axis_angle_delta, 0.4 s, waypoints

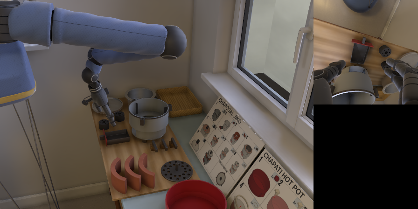R 508 -20 928, 30 12 -94, 4 99 14, 112, tips 0 -68 177, 15 67 178, -15 66 178. Camera -97 -1410 1847, 47 73 -50, 84 -54 1

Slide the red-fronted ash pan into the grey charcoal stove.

position: -1.3 0.4 -9.7; rotation: -0.48 0.24 -0.84 15.6; gripper: 11.2; thumb: 0.0 0.0 0.0; index: 0.0 0.0 0.0; middle: 0.0 0.0 0.0
